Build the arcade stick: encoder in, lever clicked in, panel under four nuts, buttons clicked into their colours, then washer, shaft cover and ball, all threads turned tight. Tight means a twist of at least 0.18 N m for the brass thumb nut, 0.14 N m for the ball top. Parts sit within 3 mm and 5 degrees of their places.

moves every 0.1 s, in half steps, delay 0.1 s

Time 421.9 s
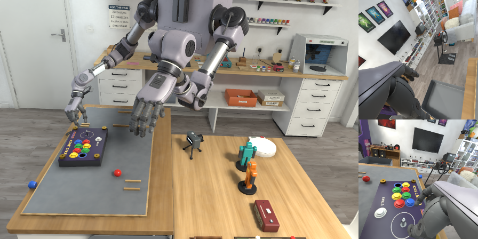C529 R381682550535591479456497410024t515518624i523571625m505543574r489540565l473538559e428603631 L484592407500600500559500581096t515512623i526395624m505394625r484394622l460398603e519601476

Rl500500501 B511483532
Ri500502500m500500501 B515477544
B520472556
B524467565
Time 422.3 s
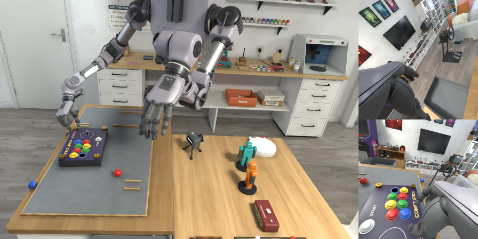C529 R375682536537591483466497406027t515517624i523575625m505543574r489540566l473538560e415603623 L491592404500600500550500587096t515512623i526395624m505394625r484394622l460398603e519601477

B526464571
B527462573
B527462575
B527462575
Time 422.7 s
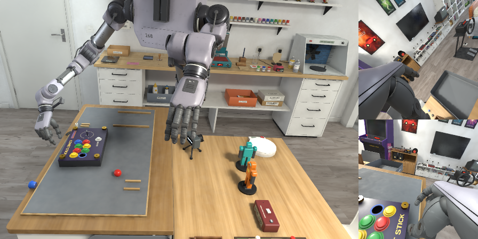C529 R363682500540591493489497401027t515517624i523575625m505543575r489540566l473538560e379603592 L509592401500600500527500596096t515512623i526395624m505394625r484394622l460398603e518601478

B526465570
B524468564
B521471557
B516477545
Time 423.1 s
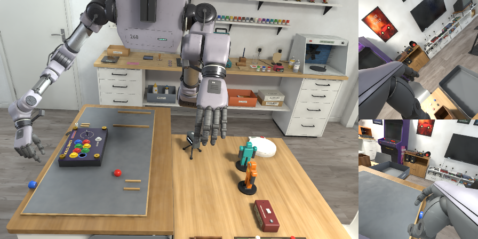C529 R361682469541591501509497400027t515517624i523575625m505543575r489540566l473538560e358603563 L523591401500600500508500600096t515512623i526395624m505394625r484394622l460398603e517601479

B511483533
B507490520
hold
hold
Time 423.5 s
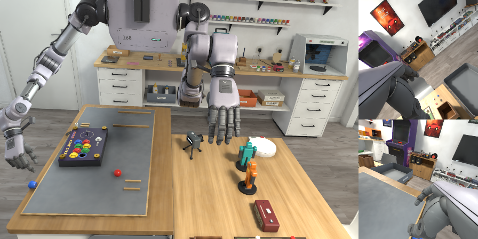C529 R362682459541591504516497401027t515517624i523575625m505543575r489540566l473538560e352603552 L528591402500600500501500600096t515512623i526395624m505394625r484394622l460398603e517601479

hold
hold
hold
hold
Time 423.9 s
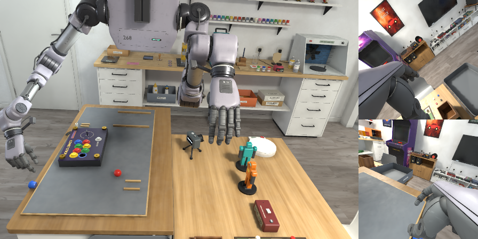C529 R362682459541591504516497401027t515517624i523575625m505543575r489540566l473538560e353603552 L528592402500600500501500600096t515512623i526395624m505394625r484394622l460398603e517601479

R491516501501504496500
R481534500503508491500
R466556501504514482500
R458570500505518479500
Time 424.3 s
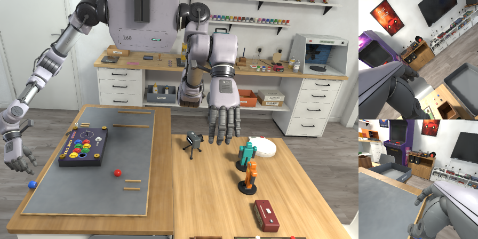C529 R359687459546589503512498401027t515517624i523575625m505543575r489540566l473538560e354604550 L528592402500600500501500600096t515512623i526395624m505394625r484394622l460398603e517601479

R466560501506514483500
R479542499504510489500
R489522501502506494500
R495508503
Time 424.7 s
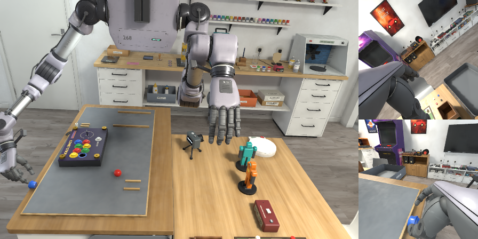C529 R353698459557582501501500400027t515517624i523575625m505543575r489540566l473538560e358608536 L528591402500600500501500600096t515512623i526395624m505394625r484394622l460398603e517601479

hold
hold
R500502500
hold
hold
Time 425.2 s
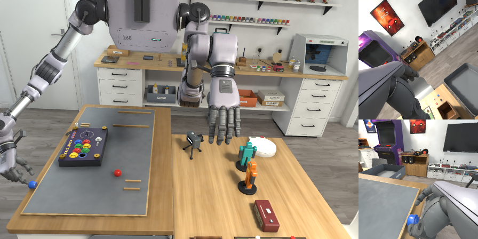C529 R353698459556583501501500400027t515517624i523575625m505543575r489540566l473538560e358608535 L528592402500600500501500600096t515512623i526395624m505394625r484394622l460398603e517601479

R506518500
R510538501500502500500
R510542501
R504536501
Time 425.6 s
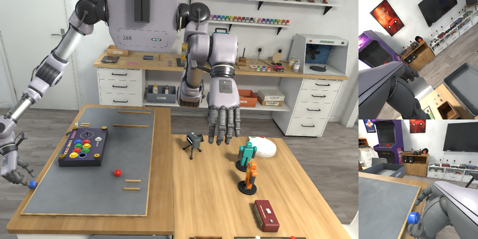C529 R354702460556583500501500400027t515517624i523575625m505543575r489540566l473538560e360610532 L528592402500600500501500600096t515512623i526395624m505394625r484394622l460398603e517601479

R500520500
hold
hold
hold
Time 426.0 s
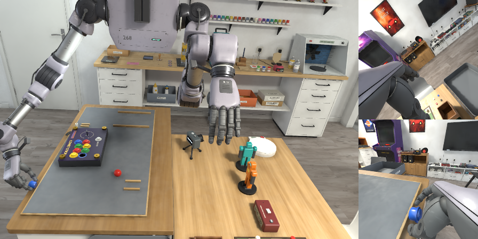C529 R355707460557582500500500400027t515517624i523575625m505543575r489540566l473538560e363610525 L528591402500600500501500600096t515512623i526395624m505394625r484394622l460398603e517601479

R498500499t500502500i500499500
Rt500505500i500495500
Rt500505500
Rt500505500i500495500
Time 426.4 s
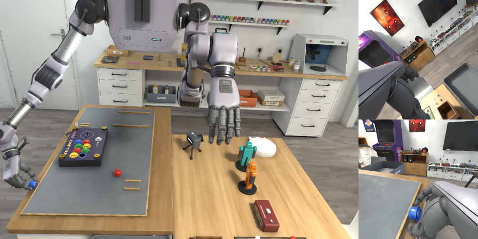C529 R355707460556583500500500400022t515520624i523572625m505543575r489540566l473538560e363610525 L528592402500600500501500600096t515512623i526395624m505394625r484394622l460398603e517601479

Rt500504500i500496500
Rt500504500i500496500
Rt500504500i500495500
Rt500504500i500495500
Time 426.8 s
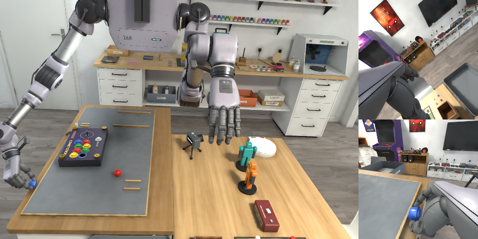C529 R355707460556583500500500400015t515525624i522567626m505543575r489540566l473538560e363610525 L528592402500600500501500600096t515512623i526395624m505394625r484394622l460398603e517601479

Rt500502499i500497499
R500498500t501509498i499492497m500500498r500500498l500500498
R500482500t502515496i499486495m500500497r500500497
R500464500501500503500t502517495i499485495m500500497r500500497l500500497
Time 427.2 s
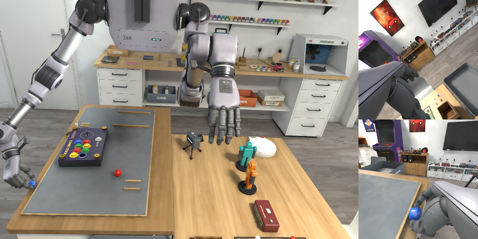C529 R355707460556583500500500400013t515526624i522565625m505543573r489540565l473538559e362610528 L528591402500600500501500600096t515512623i526395624m505394625r484394622l460398603e517601479

R506454502501500511500i499485495m500500497r500500497
R515452501499500521500m500500497r500500497l500500498
R524458498501500530500i499484495m500500497r500500497l500500498
R527470494499500534500m500500497r500500497l500500498
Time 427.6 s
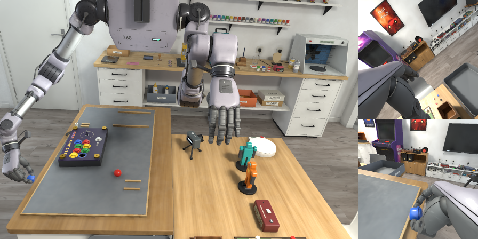C529 R356697460546589501501501400012t513528624i522565625m505543569r489540561l473538556e359609547 L528592402500600500501500600096t515512623i526395624m505394625r484394622l460398603e517601479

R528478493499500535500
R527486496499500535500t504516496m500500497r500501497l500501498
R525492496498500537500
R525496496500500538500m500500497l500501498
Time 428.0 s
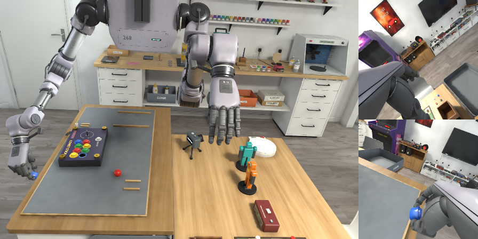C529 R361693459522598501501500400012t514527624i522565625m505544566r488541558l473538553e368614556 L528592402500600500501500600096t515512623i526395624m505394625r484394622l460398603e517601479

R524498498500500538500m500501498r500501499l500501498
R524500498500500538500
R524502498500500538500
R524502498500500538500t504516496m500501499r500501499l500501499
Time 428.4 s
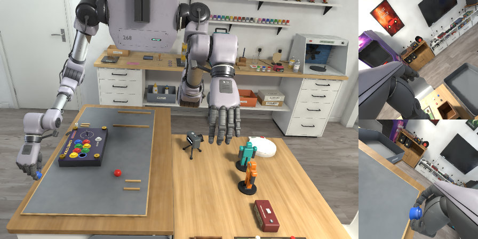C529 R365693459494600500500500400012t514527624i522565625m505544563r488542556l472539551e384620558 L528592402500600500501500600096t515512623i526395624m505394625r484394622l460398603e517601479

R524504498500500538500
R524504498501500540500
R524504498500500538500
R522506497500500538500
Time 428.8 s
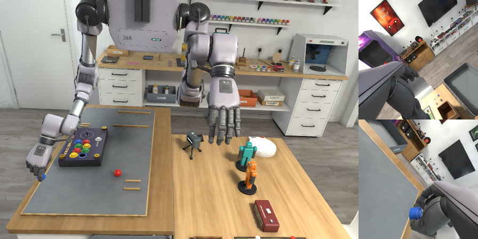C529 R369693458470595500500500400013t514527624i522565625m505545563r488543555l472540550e396623558 L528592402500600500501500600096t515512623i526395624m505394625r484394622l460398603e517601479

R522512497502500539500
R524518498500500538500
R524522498500498538500
R520524496500498536500
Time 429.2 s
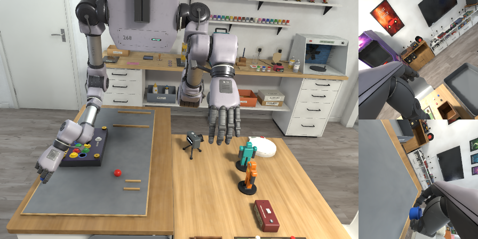C529 R373696458442581501499500400013t514527624i522565625m505545563r488543555l472540550e410625555 L528591402500600500501500600096t515512623i526395624m505394625r484394622l460398603e517601479

R516526497499500527500
R511524498499498516500
R504516499499498508500
hold
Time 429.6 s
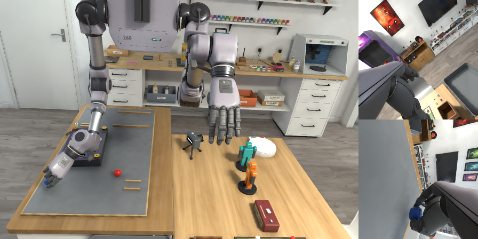C529 R376700457429570500500500400013t514527624i522565625m505545563r488543555l472540550e411626551 L528592402500600500501500600096t515512623i526395624m505394625r484394622l460398603e517601479

hold
hold
hold
R500502500499500496500
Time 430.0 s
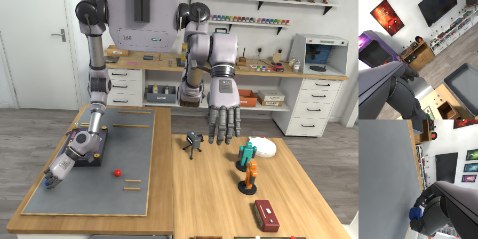C529 R376701457428570500500500400013t514527624i522565625m505545563r488543555l472540550e411626551 L528592402500600500501500600096t515512623i526395624m505394625r484394622l460398603e517601479

R499506502498500489500
R497510501496500482500
R497514501495500477500
R499512502496500480500
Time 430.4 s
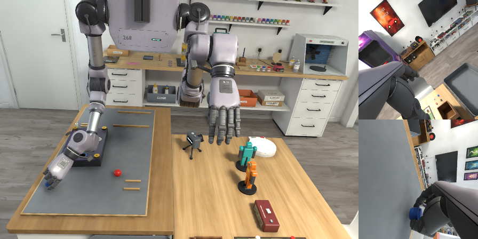C529 R376703457436576498500498400013t514527624i522565625m505545563r488543555l472540550e410626551 L528592402500600500501500600096t515512623i526395624m505394625r484394622l460398603e517601479

R499508502496500486500
R500504500499500491500
hold
R502502501500500500500
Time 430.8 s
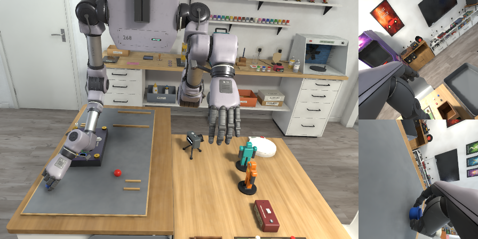C529 R376705457443582497500496400013t514527624i522565625m505545563r488543555l472540550e408625552 L528591402500600500501500600096t515512623i526395624m505394625r484394622l460398603e517601479

hold
hold
Rt504512497i499488496
Rt501504499i499496499
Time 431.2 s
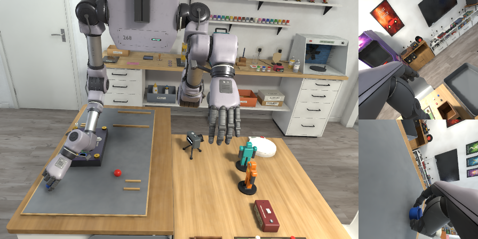C529 R376705457443582497500496400013t514527624i522565625m505545563r488543555l472540550e408625552 L528592402500600500501500600096t515512623i526395624m505394625r484394622l460398603e517601479

Rt500499500i500501500
hold
Ri500501500
Rt500499500
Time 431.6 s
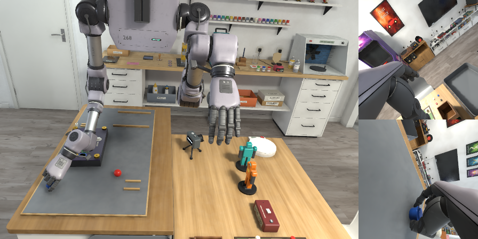C529 R377705458443582497500496400016t514525624i522567625m505545563r488543555l472540550e408626552 L528592402500600500501500600096t515512623i526395624m505394625r484394622l460398603e517601479

Rt500497500i500503500
Rt500493500i500507500m500499503r500499503l500499502
Rt501492500i501508500m500498507r500498506l500499504
Rm500498507r500498508l500499505
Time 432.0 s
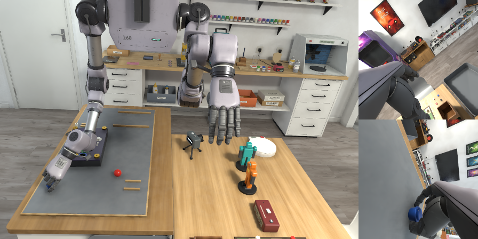C529 R377705458443582497500496400022t514521624i523572625m505544564r488542557l472540552e408626552 L528592402500600500501500600096t515512623i526395624m505394625r484394622l460398603e517601479

Ri500503500m500500506l500499505
Rm500500505r500500504l500499504
R500498500l500499503
R498488499m500500502l500499502
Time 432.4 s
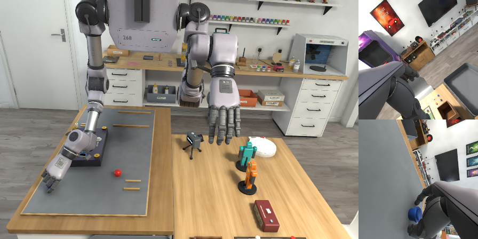C529 R376705457443582497500496400028t515516624i523576625m505543573r489540565l473538558e408626552 L528592402500600500501500600096t515512623i526395624m505394625r484394622l460398603e517601479

R500476500r500500501
R500464500
R500458500
R500462500
